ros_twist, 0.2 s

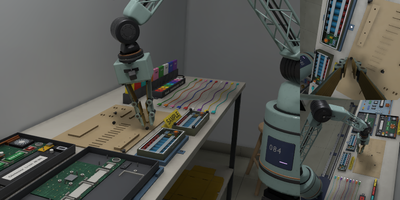R 626 -270 868, -26 6 -96, 62 -75 -21, 19. Base. Camera 1403 696 1299, -61 -74 -28, -78 63 2

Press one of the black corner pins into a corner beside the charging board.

twist: {linear: {x: 0.025, y: 0.011, z: 0.010}, angular: {x: -0.63, y: 1.08, z: 0.18}}
gripper: {position: 0.019}
cmd_vel: {linear: {x: 0.000, y: 0.000}, angular: {z: 0.00}}
